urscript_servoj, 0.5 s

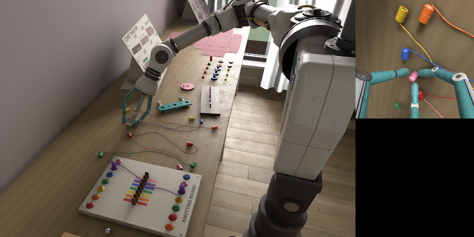R joints 88 63 -111 96 -79 36 30, 580 -199 16, 31 43 -85, -95 17 -27, 23, tips 0 -20 200, 12 7 198, -17 10 200. Torso joints 338. Base. Camera 114 502 645, 28 -76 -59, -93 -36 1
servoj([1.5374, 1.1015, -1.9350, 1.6791, -1.3715, 0.6304, 0.5170])
rq_move(221)
set_thumb([0.000, -0.020, 0.200])
set_index([0.012, 0.007, 0.198])
set_middle([-0.017, 0.010, 0.200])
set_torso([0.338])
set_base([0.000, 0.000, 0.0000])

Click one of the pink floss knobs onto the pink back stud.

servoj([1.6556, 0.9406, -1.9855, 1.6095, -1.4609, 0.8856, 0.7136])
rq_move(208)
set_index([0.024, 0.014, 0.201])
set_base([0.000, 0.000, 0.0001])
